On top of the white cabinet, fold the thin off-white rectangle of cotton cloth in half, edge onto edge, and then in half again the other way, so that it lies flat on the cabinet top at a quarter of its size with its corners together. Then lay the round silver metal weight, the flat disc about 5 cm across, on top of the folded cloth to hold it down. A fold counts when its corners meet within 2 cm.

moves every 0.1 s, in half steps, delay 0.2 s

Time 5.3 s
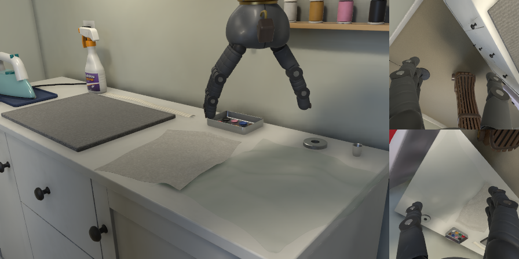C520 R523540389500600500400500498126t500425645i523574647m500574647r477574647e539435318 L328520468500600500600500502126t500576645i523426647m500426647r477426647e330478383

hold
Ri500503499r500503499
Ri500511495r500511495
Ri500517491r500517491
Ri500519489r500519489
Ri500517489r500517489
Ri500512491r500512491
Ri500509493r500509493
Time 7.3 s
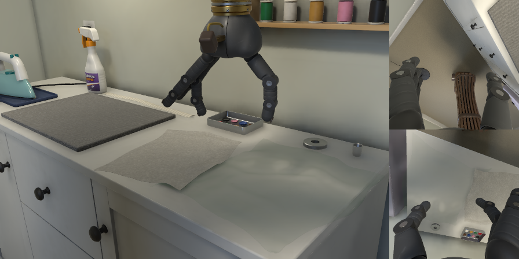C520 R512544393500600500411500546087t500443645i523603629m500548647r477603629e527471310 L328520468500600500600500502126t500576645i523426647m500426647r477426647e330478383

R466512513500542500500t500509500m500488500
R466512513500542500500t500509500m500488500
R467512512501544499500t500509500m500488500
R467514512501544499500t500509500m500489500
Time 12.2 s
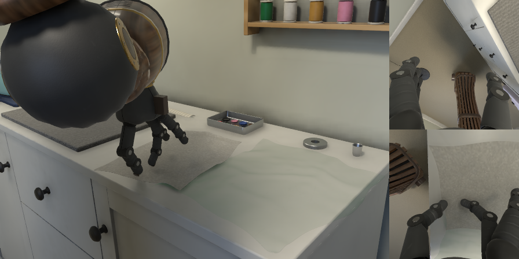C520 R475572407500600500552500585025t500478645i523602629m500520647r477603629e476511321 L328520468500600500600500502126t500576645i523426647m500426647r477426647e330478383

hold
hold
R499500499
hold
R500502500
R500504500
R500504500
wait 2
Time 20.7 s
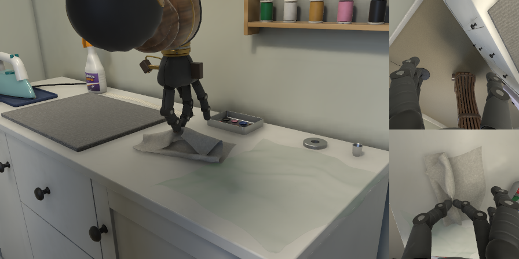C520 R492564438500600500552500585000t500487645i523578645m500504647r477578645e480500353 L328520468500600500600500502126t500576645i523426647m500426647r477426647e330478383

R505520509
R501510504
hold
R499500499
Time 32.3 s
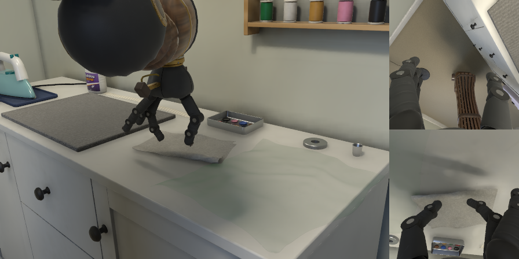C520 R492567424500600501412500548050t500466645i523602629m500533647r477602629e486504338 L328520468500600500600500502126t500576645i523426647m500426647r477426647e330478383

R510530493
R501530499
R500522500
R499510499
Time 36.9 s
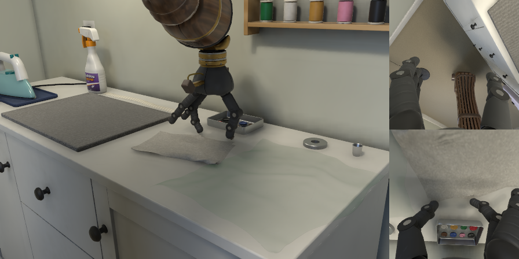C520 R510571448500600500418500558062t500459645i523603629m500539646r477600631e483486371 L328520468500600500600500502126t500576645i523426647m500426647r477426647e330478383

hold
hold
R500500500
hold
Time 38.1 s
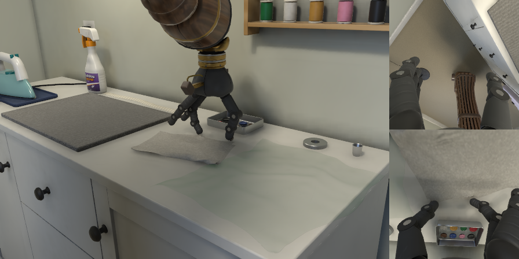C520 R510573447500600500419500558062t500459645i523603629m500539646r477600631e483486371 L328520468500600500600500502126t500576645i523426647m500426647r477426647e330478383

hold
R497498500
R499500501 L499500499
hold
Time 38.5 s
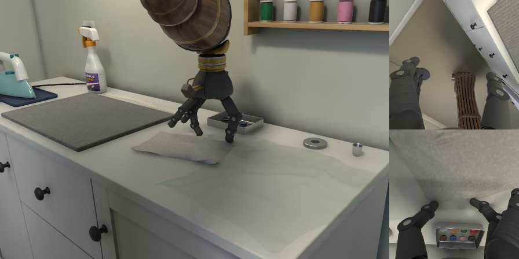C520 R509573447500600500419500558062t500459645i523603629m500539646r477600631e482486371 L328520468500600500600500502126t500576645i523426647m500426647r477426647e330478383

hold
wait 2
R500502500
hold
hold
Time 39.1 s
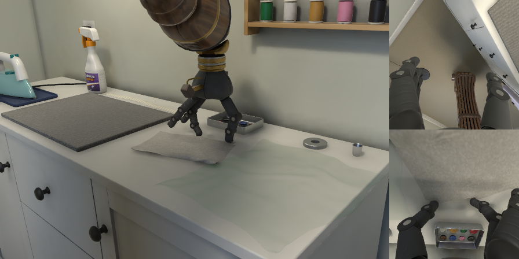C520 R509574447500600500419500558062t500459645i523603629m500539646r477600631e482485372 L328520468500600500600500502126t500576645i523426647m500426647r477426647e330478383

hold
hold
R500502497t500496500m500504501
R502502496500504500500t500495500m500505501
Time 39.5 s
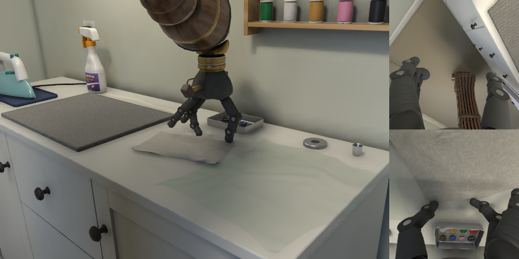C520 R509574448500600500418500558062t500459645i523603629m500539646r477600631e482485372 L328520468500600500600500502126t500576645i523426647m500426647r477426647e330478383

R502502493500506500500t500495500m500505501
R502502493499506499500t500498500m500504500 L501498499
R500502497499504499500 L499500501
Rt500501500m500500499r500502498
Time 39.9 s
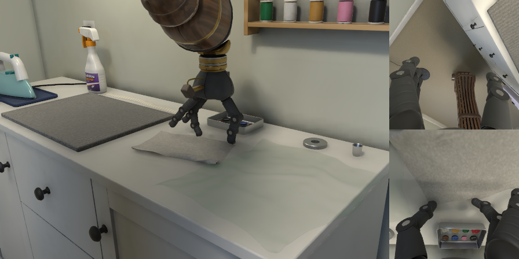C520 R510574447500600501420499560070t500455645i523603629m500543647r477600631e483486371 L328520467500600500600500502126t500576645i523426647m500426647r477426647e330478383

Rt500506500i500498502m500492500r500501499
Rt500510499i500494505m500485499r500498502
Rt500511499m500484499r500495504
Ri500494505m500489499r500493505 L501498499
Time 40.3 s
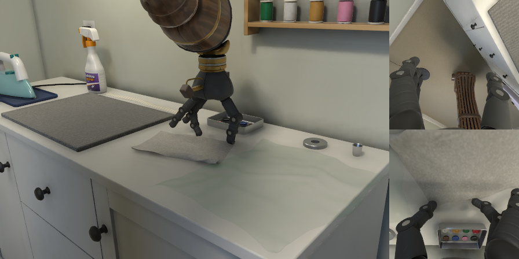C520 R510574447500600500421500561067t500457645i523602630m500542646r477600632e483486371 L328520468500600500600500502126t500576645i523426647m500426647r477426647e330478383

R503502497t500507500i500494505m500494500r500494505 L503498500
Rt500505500i500494505r500495503
Ri500495504m500499500
Rt500503500i500500499r500500499
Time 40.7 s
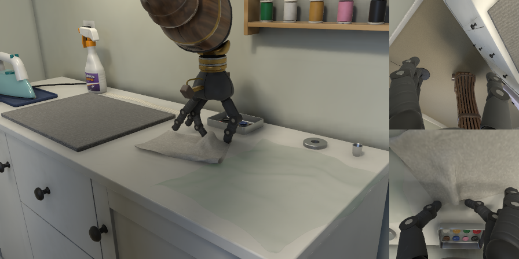C520 R510574447500600500421500561043t500467644i523594636m500528645r477592638e483486371 L328520468500600500600500502126t500576645i523426647m500426647r477426647e330478383

Ri500504497m500501501r500502499
R500494500i500506495r500504497
R500482500r500504497
R499472499i500505495r500504497
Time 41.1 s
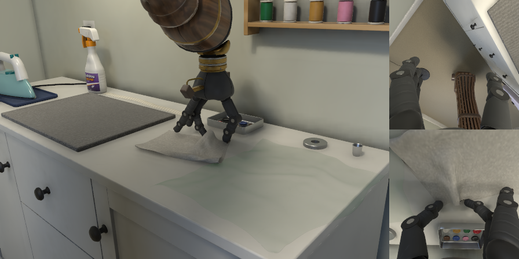C520 R510573447500600500421500561041t500469644i523594637m500528646r477593637e483486370 L328520468500600500600500502126t500576645i523426647m500426647r477426647e330478383

R499468499t500492501i500506495m500508500r500509493
R501476499t500486501i500505496m500514500 L500498500
R503488500 L500500500
Ri500504497
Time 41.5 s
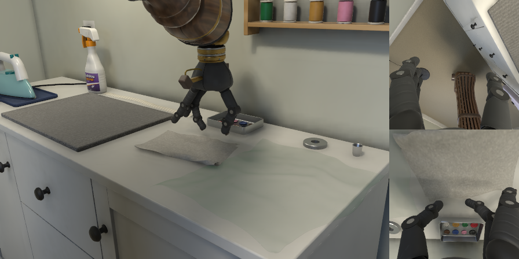C520 R510568446500600500421500561052t500464645i523597634m500534647r477600631e484488367 L328520467500600500600500502126t500576645i523426647m500426647r477426647e330478383

Ri500504496
hold
hold
R497498500
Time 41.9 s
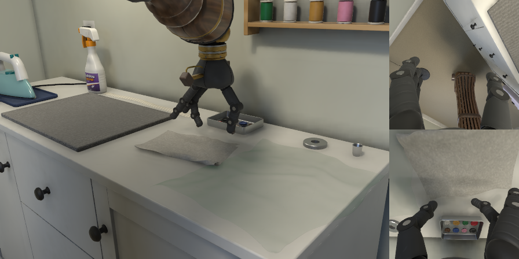C520 R510567447500600500421500562068t500456645i523601631m500542646r477602630e484488367 L328520468500600500600500502126t500576645i523426647m500426647r477426647e330478383

hold
R499500496t500507500m500492500
R498500483t500512500m500488500 L500500500
R496500473500498500500m500488500
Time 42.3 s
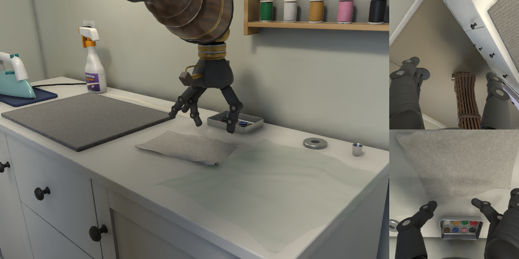C520 R510567446500600500421500561067t500456645i523602629m500542646r477602630e484489367 L328520468500600500600500502126t500576645i523426647m500426647r477426647e330478383

R498500469t500512500m500488500
R498500466500498500500t500512500m500488500 L500496497
R497500467t500503499m500496499
R494500470499496501500t500514496i500497503m500481494r500497503 L497500500
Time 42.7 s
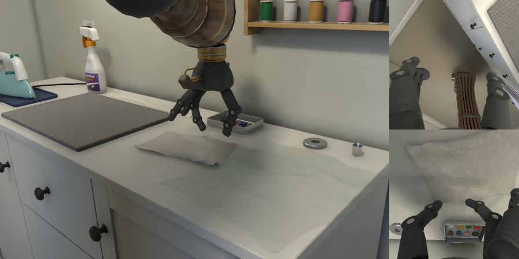C520 R510568441501600500421500561043t500468645i523602629m500529647r477602630e486493360 L329520468500600500600500502126t500576645i523426647m500426647r477426647e330478383

R494500473t500505500i500501500m500497500r500500499
R495502472500498500500t500512497i500498502m500484496r500498501
R497502467501498501500t500499501i500501499m500505503r500501499
R498500466t500499501i500501499r500504496 L500498497
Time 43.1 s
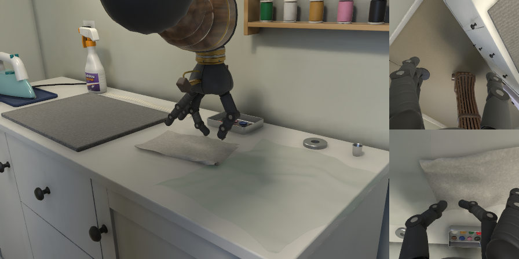C520 R508568433500600500419500559020t500478644i523602630m500516645r477600632e489497351 L328520468500600500600500502126t500576645i523426647m500426647r477426647e330478383

R497500470500498500500r500504496
R498500477r500504496
hold
R502498496r500504496 L500498500
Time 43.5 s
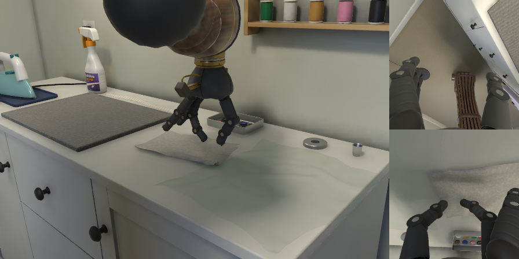C520 R507568428500600500418500558024t500478645i523601631m500520646r477599632e491499345 L328520468500600500600500502126t500576645i523426647m500426647r477426647e330478383

hold
hold
L504500502
Rr500504496
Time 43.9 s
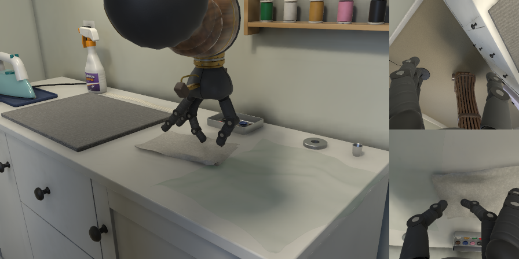C520 R507568427500600500418500558025t500477645i523601630m500521647r477599633e491499343 L328520467500600500600500502126t500576645i523426647m500426647r477426647e330478383

hold
hold
hold
R497500500500498500500r500504496
hold
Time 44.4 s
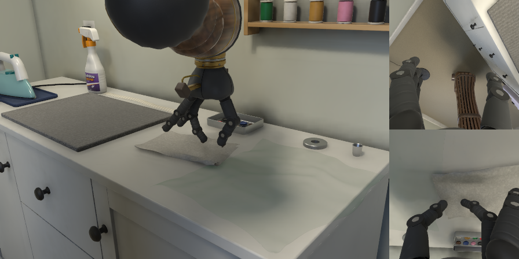C520 R508568427500600500418500558025t500477645i523601630m500521647r477598633e492499343 L328520468500600500600500502126t500576645i523426647m500426647r477426647e330478383

R497498500
hold
Rr500504496
hold
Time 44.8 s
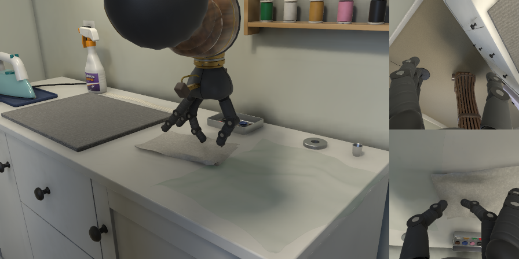C520 R507568427500600500418500557025t500477645i523601630m500521647r477598633e491499343 L328520468500600500600500502126t500576645i523426647m500426647r477426647e330478383

L500500500
R502506496503500503500 L500498497
R500514497503500506500r500504496
R499518501503500506500
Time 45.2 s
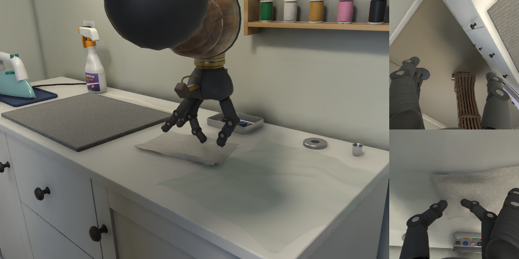C520 R507568426500600500418500557025t500477645i523601630m500521647r477598633e492499343 L328520468500600500600500502126t500576645i523426647m500426647r477426647e330478383

R497512506
R499504501501500501500
R500498500r500504496
hold
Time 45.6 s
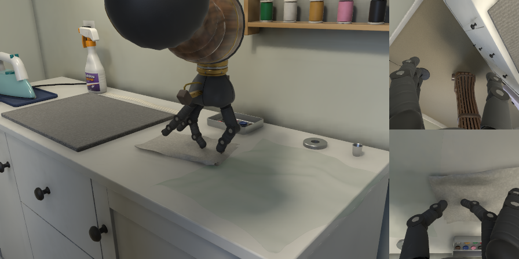C520 R507571427496600502418496557025t500477645i523601630m500521647r477597634e492499343 L328520468500600500600500502126t500576645i523426647m500426647r477426647e330478383

R501500499
R503502497
R501502499
Rr500504497
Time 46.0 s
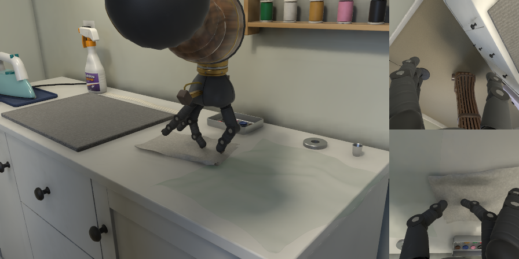C520 R507571427496600502418496557025t500477645i523601630m500521647r477597634e492499343 L328520468500600500600500502126t500576645i523426647m500426647r477426647e330478383

L500500500
hold
Rr500504496
hold
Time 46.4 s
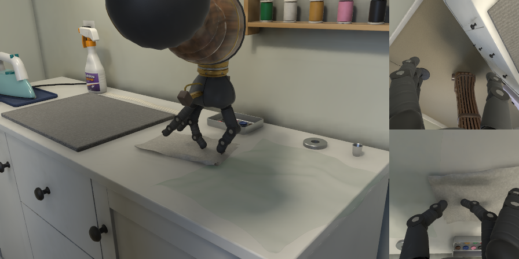C520 R507572427496600502418496557025t500477645i523601630m500521647r477599633e492499343 L328520468500600500600500502126t500576645i523426647m500426647r477426647e330478383

R499500499r500504497 L499498499
R501504499 L501500501
R501506499 L503500503
R501504499r500501499
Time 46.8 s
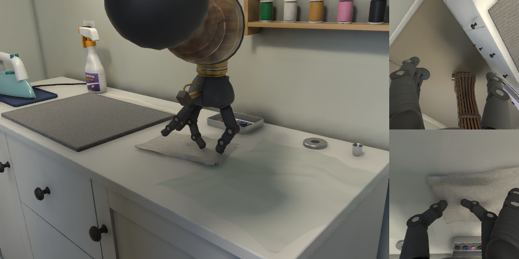C520 R507572427496600502418496557025t500477645i523601630m500521647r477600631e492499343 L328520467500600500600500502126t500576645i523426647m500426647r477426647e330478383

R500502500
hold
hold
hold
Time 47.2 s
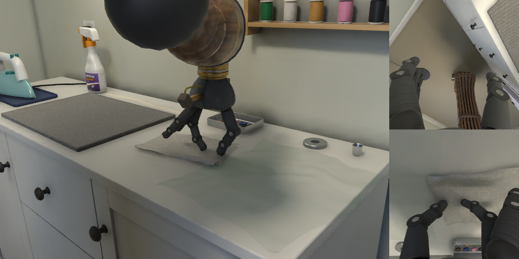C520 R507573427496600502418496557025t500477645i523601630m500521647r477602629e492499343 L328520468500600500600500502126t500576645i523426647m500426647r477426647e330478383

hold
R497502500
hold
R500500497
hold
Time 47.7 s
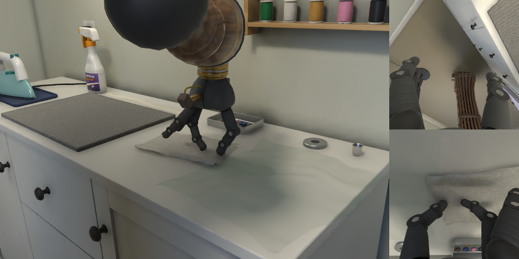C520 R507573427496600502418496557025t500478645i523601630m500521647r477602629e491499343 L328521468500600500600500502126t500576645i523426647m500426647r477426647e330478383

hold
R498502504 L499500501
hold
hold
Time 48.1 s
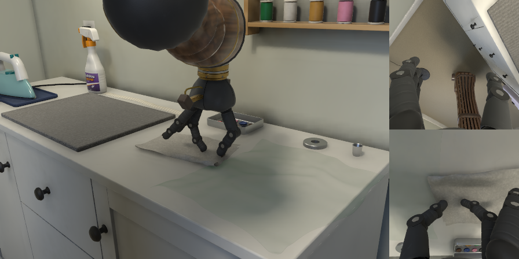C520 R507573426496600502418496557025t500478645i523601630m500521647r477602629e491499343 L328520468500600500600500502126t500576645i523426647m500426647r477426647e330478383

hold
hold
R500504497
L503500500
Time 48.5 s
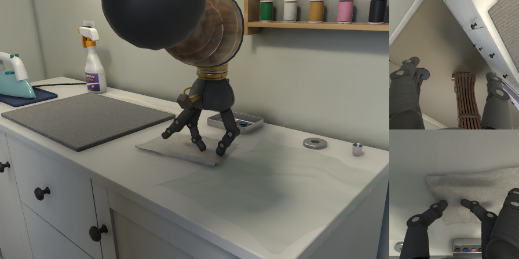C520 R507573427496600502418496557025t500478645i523601630m500521647r477602629e491499343 L328520468500600500600500502126t500576645i523426647m500426647r477426647e330478383

hold
R501504499t500499501
hold
R499504499 L500498500
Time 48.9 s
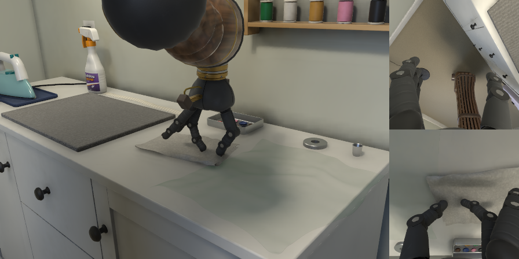C520 R507573427497600502418496557025t500478645i523601630m500521647r477602629e491499343 L328520468500600500600500502126t500576645i523426647m500426647r477426647e330478383

R500506497 L501500501
R501506499 L503500503
Rt500504500m500495500
Rt500504500
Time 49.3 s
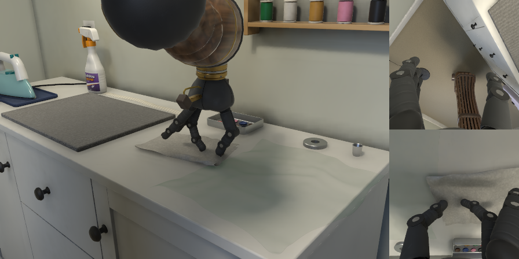C520 R507573427497600502418496557024t500478645i523601630m500521647r477602629e491499343 L328520467500600500600500502126t500576645i523426647m500426647r477426647e330478383

Rt500504500m500495500
Rt500504500m500495500
Rt500504501m500495500 L500500500
Rm500495500 L497500500
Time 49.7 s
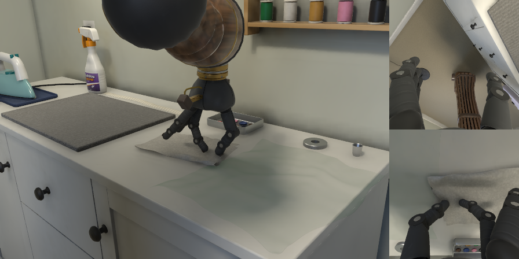C520 R507573427497600502418496557017t500482644i523601630m500517647r477602629e491499343 L328520468500600500600500502126t500576645i523426647m500426647r477426647e330478383

Rt500503501m500495500
Rt500504501m500495500 L500500500
Rt500504500m500495500
Rt500504500m500495500
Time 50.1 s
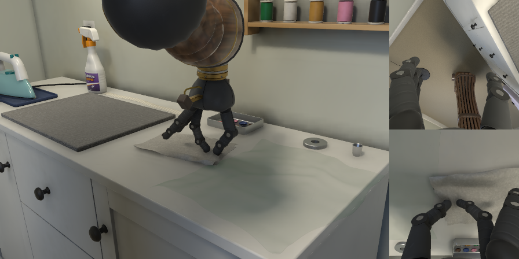C520 R507573427497600502418496557006t500486645i523601630m500511647r477602629e491499343 L328520468500600500600500502126t500576645i523426647m500426647r477426647e330478383

R499504499t500504501m500494500 L501498499
R497504503t500504501m500494500
Rt500504500m500494499 L499500501
Rt500502499i500501499m500495498
